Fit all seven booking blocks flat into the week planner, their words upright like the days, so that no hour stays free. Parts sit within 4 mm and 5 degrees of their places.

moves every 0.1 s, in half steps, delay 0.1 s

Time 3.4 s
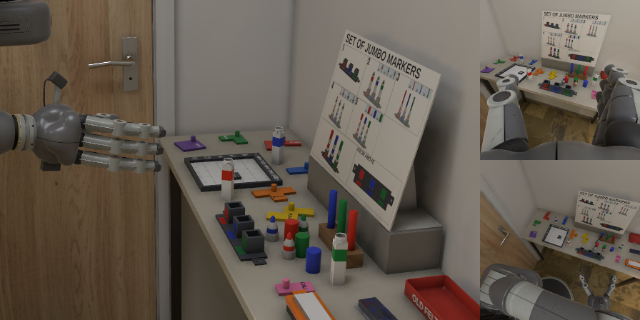C520 R453607567584517551552499414152t500408676i530590678m500590678r470590678e403499551

hold
B503500495
B509500482
B518499465
B526499451
R500500500 B531498442
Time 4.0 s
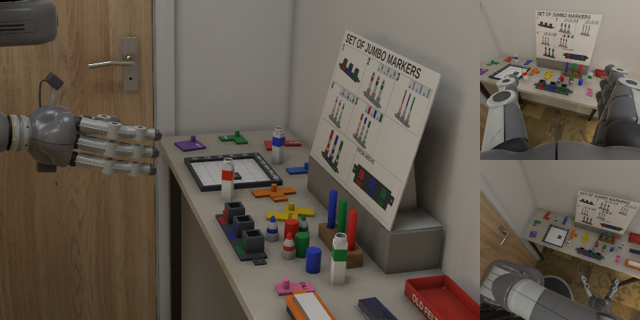C520 R452607561589517543543499410152t500408676i530590678m500590678r470590678e402499550

R501500498 B534498435
B534498436
B530498443
B525499453
R498500501 B518499467
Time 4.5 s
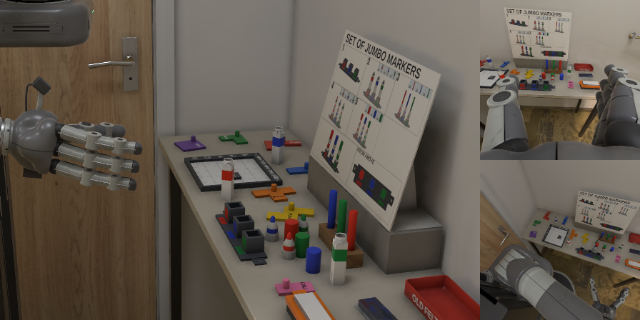C520 R451607548596517523523499403152t500408676i530590678m500590678r470590678e399499549

B509500483
R499500502
hold
hold
hold
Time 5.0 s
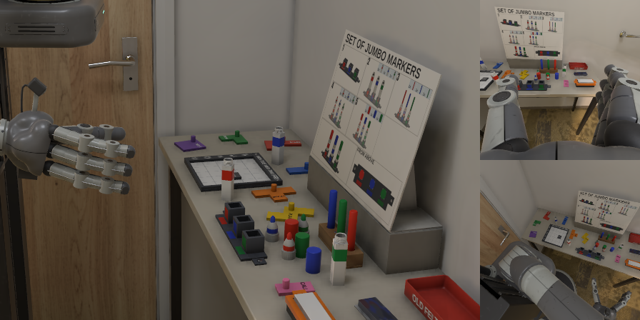C520 R450607546597517519519499402152t500408676i530590678m500590678r470590678e398499548

Ri500501500r500501500
Ri500508497r500508497
Ri500517491r500517491
Ri500528483r500528483
Ri500524485r500524485
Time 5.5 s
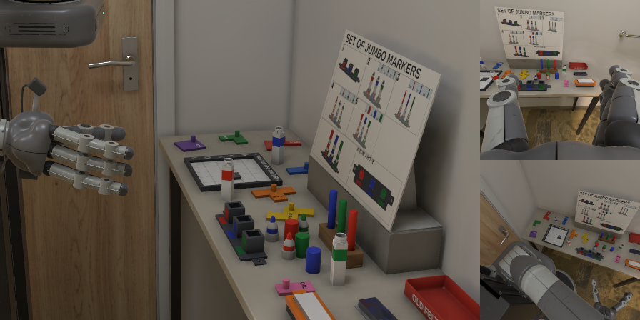C520 R450607546597517519519499402152t500408676i530601673m500590678r470601673e398499548

Ri500518487r500518487
Ri500509493r500509493
hold
hold
R503498503500498500500t500506500m500494500
R509494507500496500500t500512500m500488500
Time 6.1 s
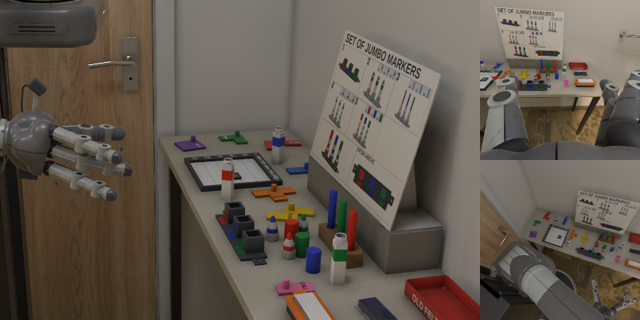C520 R450607546597517519519499402152t500407676i530624658m500590678r470624658e398499548

R521484514501492502500t500511500m500489500
R534474526501486504500t500510499m500490499
R546466537500478506500t500508499m500490499
R552460545500474506500t500507500m500489500
R553460550500474508500t500506500m500488500
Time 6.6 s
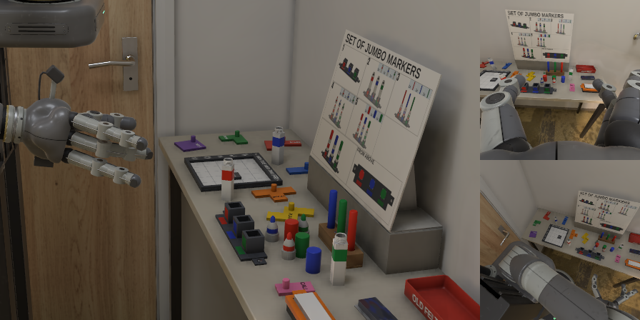C520 R459601553593520532532501405126t500423676i530623658m500572678r470623658e409490553

R551460556502474509500t500507500m500487500
R548462559499474510500t500507500m500488500
R546464560499472512500t500508499m500488500
R541468563499472512500t500508499m500488500
R538470564499474512500t500509500m500488500
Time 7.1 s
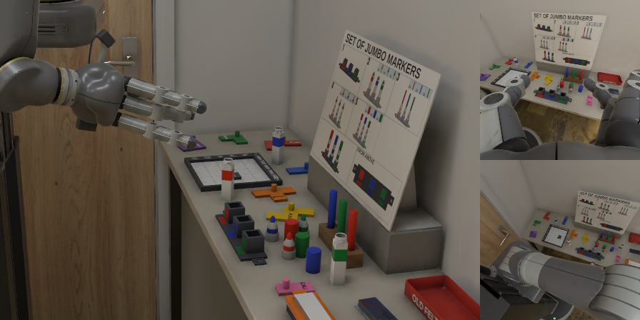C520 R471591568581528552553505415101t500432676i530623658m500556678r470623658e421478562

R536472566498474514500t500509500m500488500
R533474567498474516500t500510500m500488500
R530476571496476515500t500510500m500488500
R528480572495476517500t500510500m500488500
R524482571495478519500t500511500m500488500
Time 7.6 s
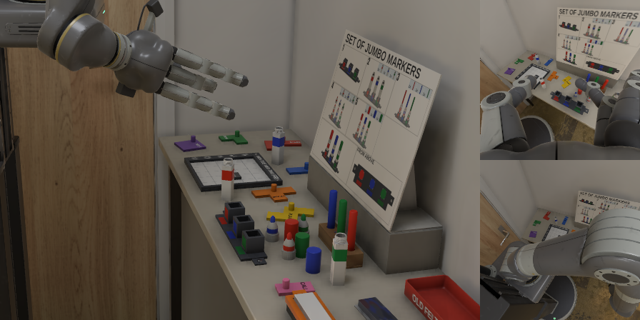C520 R481584589559541569572512431068t500445676i530623658m500536678r470623658e436463581

R522484570494478521500t500512500m500490500e534464572
R520488572492480521500t500512500m500495500
R519490574492482523500t500512500m500497500
R517490575490482522500t500512500
R517494575489484524500t500512500
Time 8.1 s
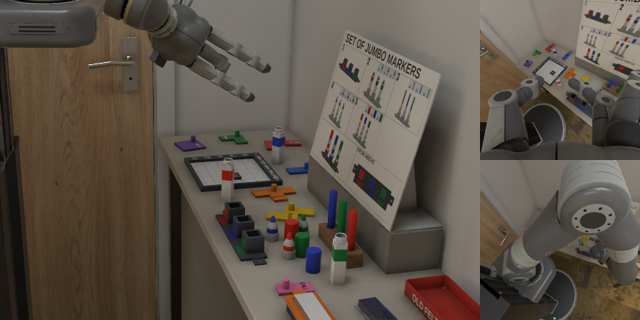C520 R486580609535556575579525445041t500461676i530623658m500526678r470623658e442454601

R515496575487488525500t500502499m500496499
R515498575485490525500t500509497i500499501m500483494r500499501
R514500577483492522500t500503500i500501499m500499500r500501499
R514502578483494522500t500511498i500499501m500488496r500499501
R516504579481498524500t500500501i500502498m500509503r500502498
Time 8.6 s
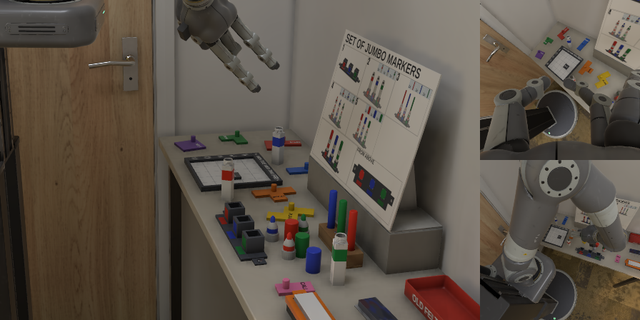C520 R490580630513571569578536448023t500471675i530623659m500517676r470623659e442447619

R517506581480500521500t500501501
R516506583480504519500
R518508584481506518500i500503497r500503497
R520510584480510513500
R520514584480512511500
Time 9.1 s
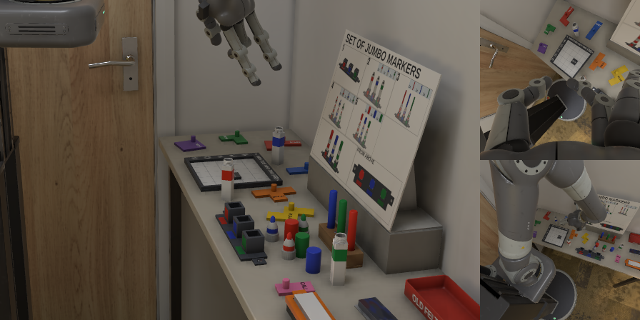C520 R495583652499584555568541439028t500473676i530622659m500524678r470622659e441444634

R520514586481514509500
R522516587482516505500
R522520585483516502500
R524522585484516498500
R524524585487516494500
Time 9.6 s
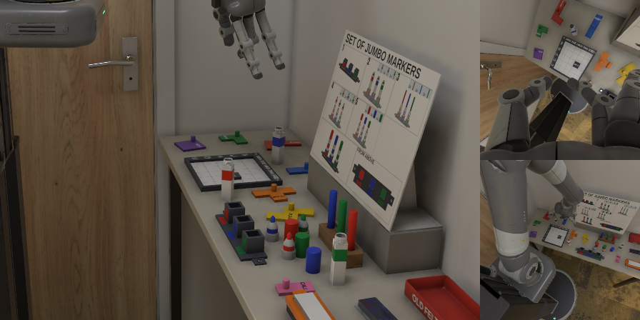C520 R500587674499591541557534425028t500473676i530622659m500524678r470622659e442445645

R524528585489516493500
R527530582490514491500
R530534579491514487500
R533538577492512483500
R531540575492508483500
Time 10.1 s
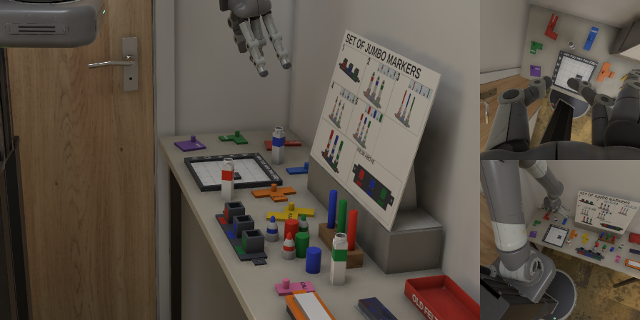C520 R509596697510595530548522415028t500473676i530622659m500524678r470622659e447449660

R534542574495506482500
R537546570496504478500
R536548566496502476500
R534550565496500476500
R534550563497496474500
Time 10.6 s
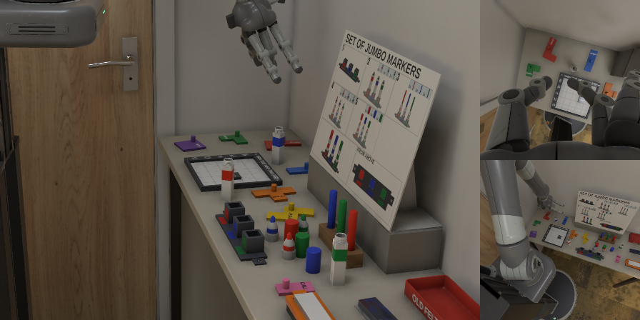C520 R518608717528593524546509412028t500473676i530622659m500524678r470622659e453459676

R533550561499494475500
R527544551500496477500
R520534539501496482500
R512522524501496488500
R506512510500498494500
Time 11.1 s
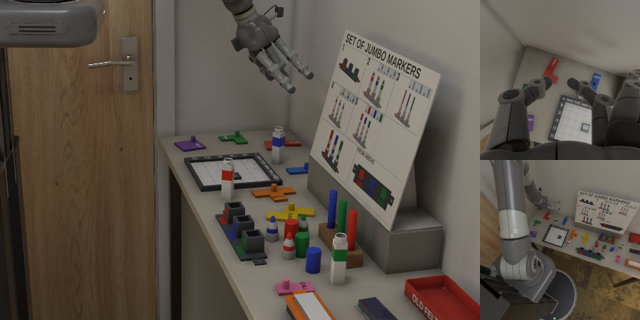C520 R527621733546586523551496414028t500473676i530622659m500524678r470622659e465474683

R504504501501500496500
hold
hold
hold
hold
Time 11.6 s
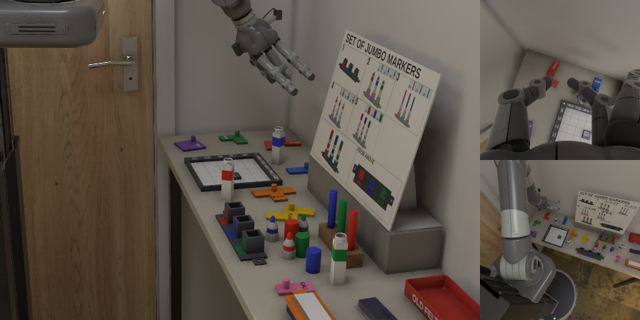C520 R527622734548585524551496414028t500473676i530622659m500524678r470622659e466475683

R501504502
R504514507
R509534519
R514556531
R518578540
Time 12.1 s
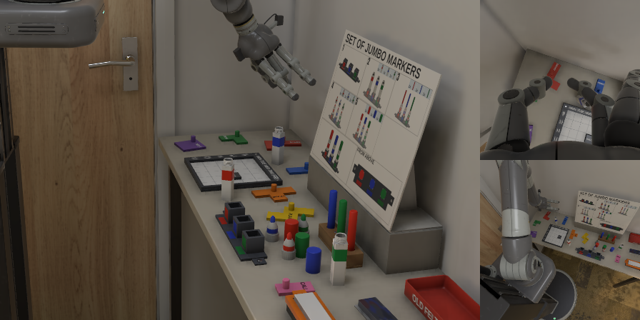C520 R530629738547585524551496414028t500473676i530622659m500524678r470622659e469482687

R519592543
R515596535
R510590524
R505570512
R501548504
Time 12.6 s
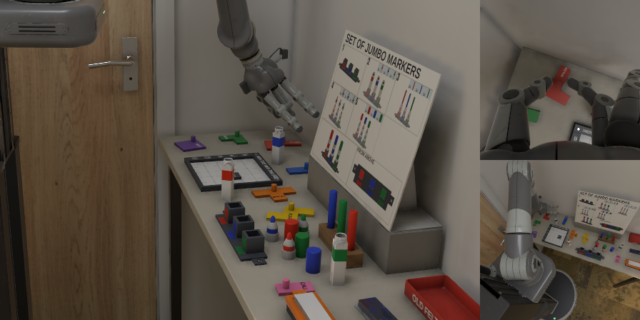C520 R533652746547585523551495414028t500473676i530622659m500524678r470622659e475502695

R500528500
R499514498
hold
R500500500
hold
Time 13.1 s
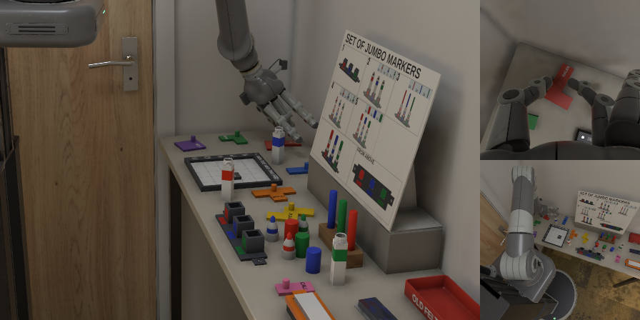C520 R533657746548585524551496414028t500473676i530622659m500524678r470622659e478509695

hold
R501502498
R502506499t500503500i500502498m500497500r500502498
R502514499t500503499m500496499
R501520498t500503500m500498500
R501522498t500503499m500495499r500502498
R501522498t500501501m500500501r500503497
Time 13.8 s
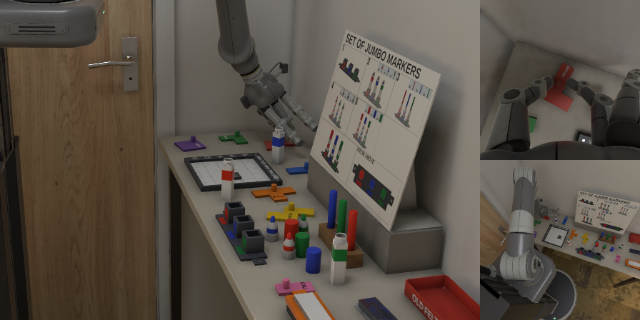C520 R534661746548585524551496414022t500476675i530621660m500521678r470621660e479513695

R500516500t500503500i500502498m500495499r500503498
R500508500i500503497m500498501r500504496
R498504499t500505500m500496500
Ri500504496m500496500
Rt500504500m500495500
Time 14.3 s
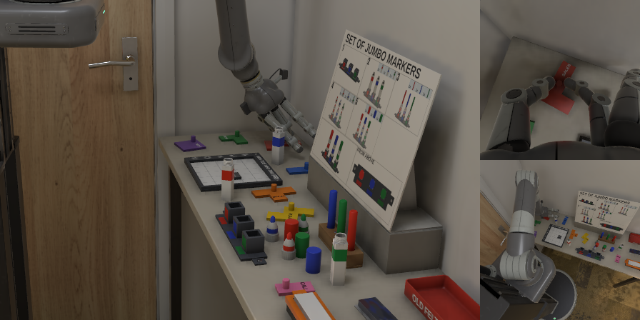C520 R534664746548585524551496414014t500480676i530620661m500517678r470624657e480515694

R500500500t500504500m500496500
Rt500505500m500501500
Rt500503499i500504496m500496498r500499501
Rt500505498i500501499m500490496r500495505
Rt500507496i500496503m500484493r500493506
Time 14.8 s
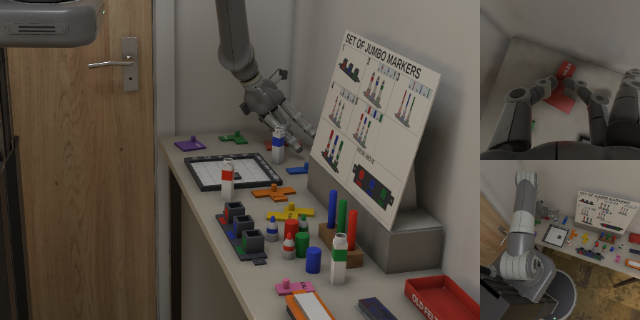C520 R534664746548585524551496414008t500483676i530619662m500515678r470624658e480515694

Ri500494505m500485494r500493506
R500496500t500509496i500494505m500485494r500492506
R500488500i500496503r500492506
R500470500i500497502r500492506
R501452498i500497502m500485494r500492505
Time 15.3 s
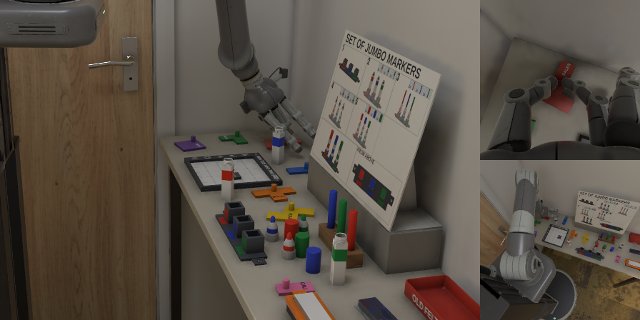C520 R534661746548585524551496414007t500483675i530610669m500513677r470612667e479512694

R499430498500502500500r500492505
R495416495500506500500t500510496i500498501r500493504
R492414485500514500500i500498501r500492504
R488424474498522501500
R484444467498530501500i500496502r500494503
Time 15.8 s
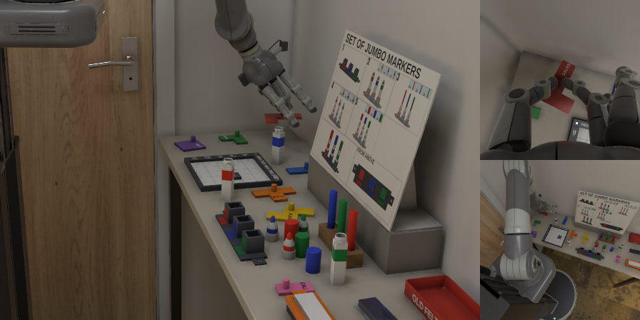C520 R532640742550585519542496410007t500483675i530607671m500513677r470600674e470493696

R481464464498536499500i500496502r500494503
R478484459498538499500i500496502e459480528
R479494457498538499500i500495502e469490523
R481500457498536499500e473496522
R480500459498536499500i500495502e478498519
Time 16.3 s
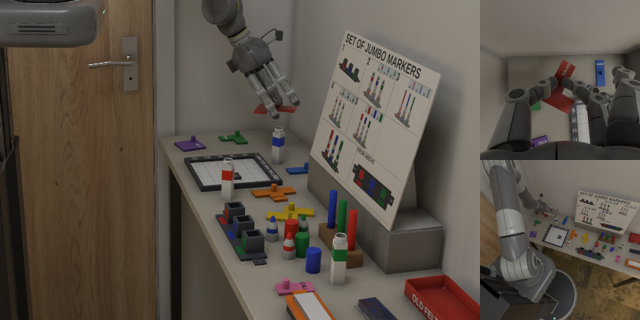C520 R527635731553585502510496401007t500483675i530600674m500513677r470595676e460486702

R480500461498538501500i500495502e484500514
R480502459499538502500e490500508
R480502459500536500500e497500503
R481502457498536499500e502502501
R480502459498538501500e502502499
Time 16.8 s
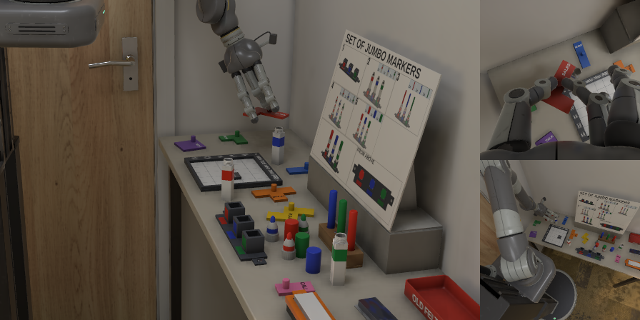C520 R521635721551585485478496402007t500483675i530595676m500513677r470595677e457486703

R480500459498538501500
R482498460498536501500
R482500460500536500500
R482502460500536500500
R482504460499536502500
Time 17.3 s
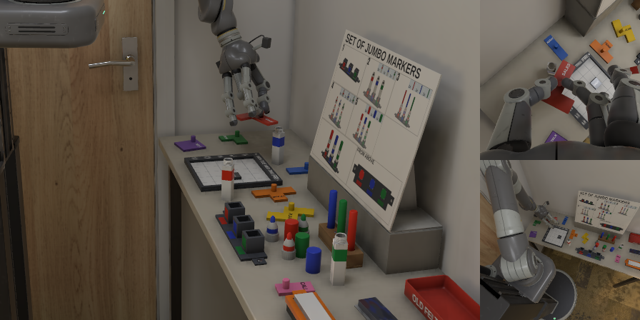C520 R515635708541585467443496418007t500483675i530595676m500513677r470595677e458486703

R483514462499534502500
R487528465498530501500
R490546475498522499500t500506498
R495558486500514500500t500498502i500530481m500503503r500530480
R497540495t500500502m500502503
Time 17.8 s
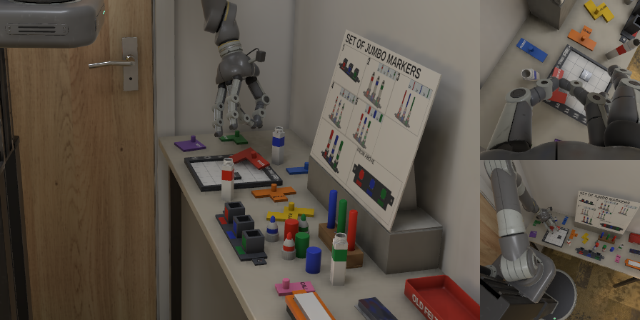C520 R512643701532585458425495434000t500487674i530595676m500506675r470595676e462491703

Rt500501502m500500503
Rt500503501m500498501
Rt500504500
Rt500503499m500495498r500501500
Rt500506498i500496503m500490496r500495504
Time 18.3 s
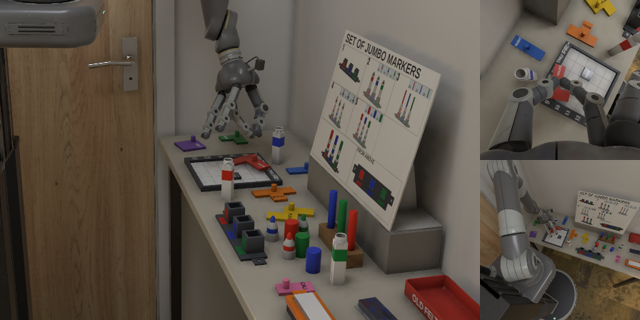C520 R512646700531585458425495435000t500488676i530624657m500508679r470624657e463495705

R500502500500498500500t500503498i500494505m500494497r500493506
R500508500501494498500m500495498
R499520498501486498500t500501499i500499501m500498499r500499501
R499526498503480497500t500497500i500504497m500504500r500504497
R501528498504476495500t500487500i500505495m500516500r500506495
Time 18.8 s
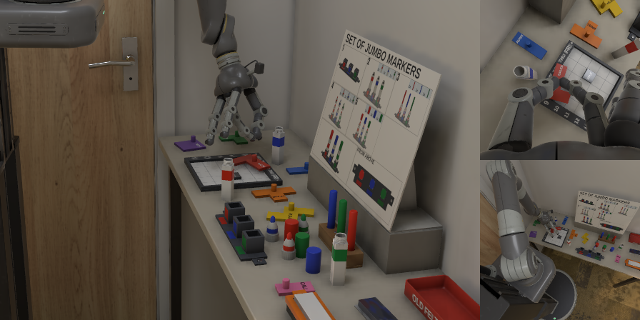C520 R512650700536585462431497427000t500487676i530620661m500508678r470620661e461498708

R501526496504472495500t500486500i500504496m500516500
R501516498505470495500m500513500
R499508498505472497500
R499502496503476497500
R499500496503480497500e480504513
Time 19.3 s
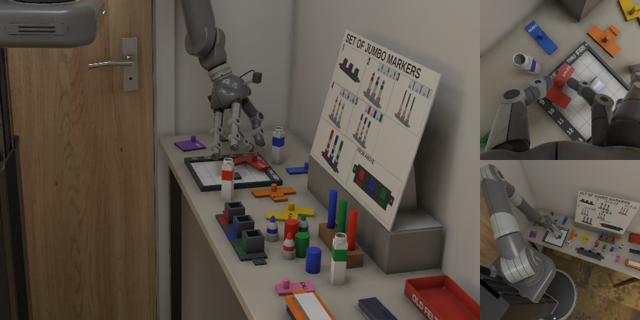C520 R512654700547585476452502412027t500474676i530624657m500524678r470624657e448502719

R500500500502488499500
R502498501501494498500
hold
R499500502500498500500
hold
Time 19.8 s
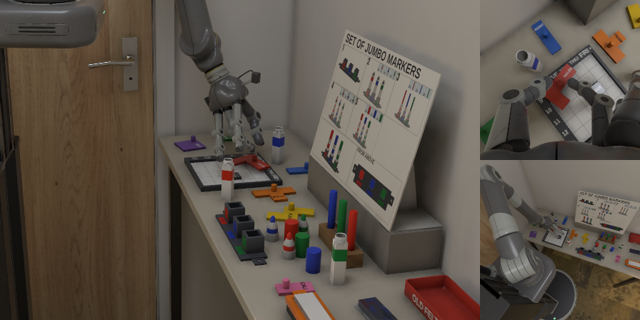C520 R512654700550584479457503410028t500473676i530624657m500524678r470624657e448501718

hold
hold
hold
R499502498
R499506498t500503500m500497500
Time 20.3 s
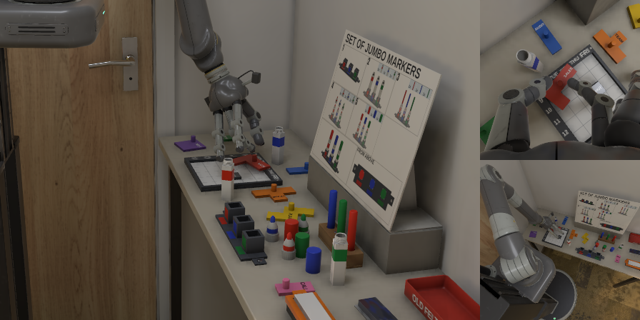C520 R512654700550584480458503409028t500473676i530624657m500524678r470624657e449501718

R501512498t500503499i500499501m500495499r500499501
R501520498t500503500i500501500m500498500r500501500
R501524498t500504499i500499501m500495498r500499501
R500522500t500499500i500501500m500501500r500500499
R500514500t500500501
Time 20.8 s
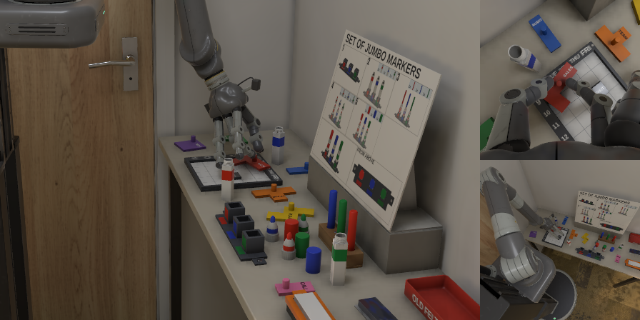C520 R512660699549584479458503409020t500477675i530624657m500519677r470623659e451506718

R498508499t500503500m500498501r500502498
R499504502t500504500
Rt500505500
Rt500505500m500495500
Rt500504500m500495500
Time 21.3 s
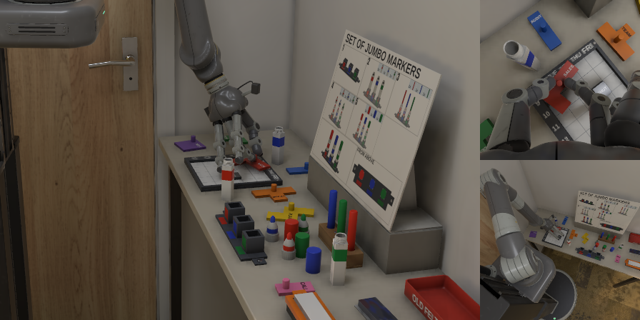C520 R512661700549584479458503409015t500480676i530625657m500518678r470621660e452507719

Rt500505500m500495500
Rt500505500m500499500
Rt500502499i500499501m500496498
Rt500504498i500494505m500491496r500499500
Rt500506497i500493506m500487495r500495504
R501498498i500493506m500488495r500493506
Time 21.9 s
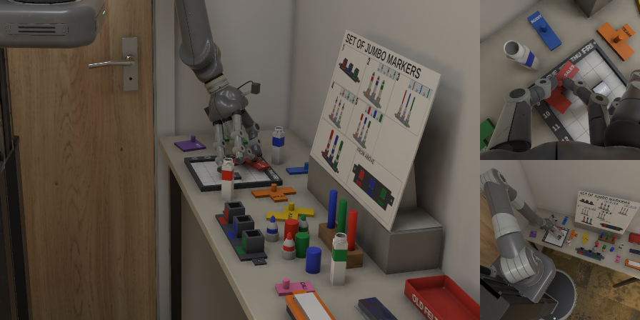C520 R512661700549584480458503409008t500483676i530622659m500514678r470619662e452507719

R500494500t500508497i500492506m500488495r500494505
R500486500i500492506r500495503
R499478498498502499500i500492506m500488495r500496503
R500474494497508503500i500492505m500487495r500498501
R500474500498514506500t500509497i500492505r500501499
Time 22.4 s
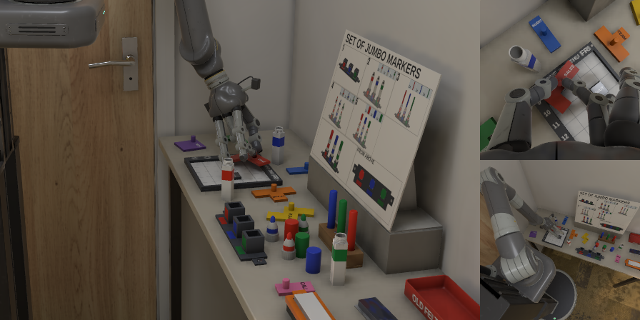C520 R512657699549584478457502410007t500484676i530611668m500513677r470607671e450505719

R500482508500516506500t500509496i500492505m500486494
R499494504500518508500t500510496i500492504m500485494r500497502e540482469
R501500498499518510500r500495503
R500502500499518510500
R499508502498518508500i500496502r500498501
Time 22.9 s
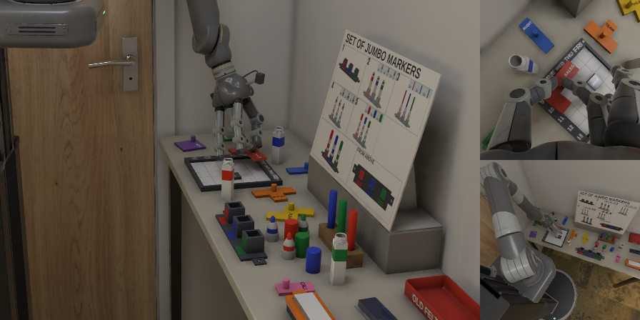C520 R512654700537588470441497419006t500484676i530599674m500513678r470604673e457499712

R498514499498512506500i500496502r500498501
R500518500
R500518500
R500514500
R500508500r500498501
